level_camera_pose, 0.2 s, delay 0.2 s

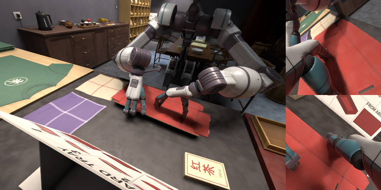R 2 437 525, 5 99 15, -30 16 -94, 0, tips 83 118 98, 33 101 130, 7 105 137. L 189 431 517, -4 100 -1, 89 3 -45, 119, tips 21 14 151, 30 -128 154, 6 -131 154. Base. Camera 1271, 5 56 83, 100 -10 0
R501609381505599515470516406000t500500500i500500500m500500500 L547608379496600499589503455119t500500500i500500500m500500500 B500500500

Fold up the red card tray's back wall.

R500608382505599514469515406000i500497498 L547612379499600499590500456108t502495501i500499500m499506503
